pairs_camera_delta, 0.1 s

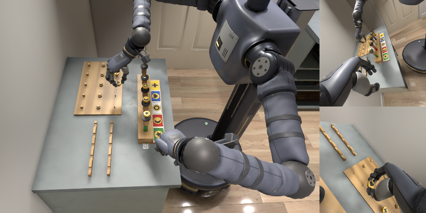R -177 -105 1021, -8 63 77, -91 26 -31, 16, tips 15 30 124, 24 61 126, 6 61 125, -9 41 57, -21 41 52. L 40 142 698, -8 63 77, 41 73 -55, 31, tips 15 -24 124, 24 -70 125, 6 -70 125, -10 -40 66, -21 -39 60. Base. Camera 829, 8 -63 -77

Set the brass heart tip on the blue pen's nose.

R: position x=+32 y=-26 z=-28 rotation rx=+0.1 ry=+0.1 rz=-0.1 grip=-14 thumb thumb_x=+1 thumb_y=+9 thumb_z=-3 index index_x=-2 index_y=-6 index_z=-2 middle middle_x=+0 middle_y=-4 middle_z=-1 ring ring_x=-1 ring_y=+1 ring_z=-1 little little_x=+0 little_y=+0 little_z=+0 | L: grip=-1 thumb thumb_x=+1 thumb_y=+0 thumb_z=+0 index index_x=+0 index_y=+0 index_z=+0 middle middle_x=+0 middle_y=+0 middle_z=+0 ring ring_x=+0 ring_y=+0 ring_z=-1 little little_x=+1 little_y=-1 little_z=-1 | base forward=+0 left=+0 turn_left=+0.0
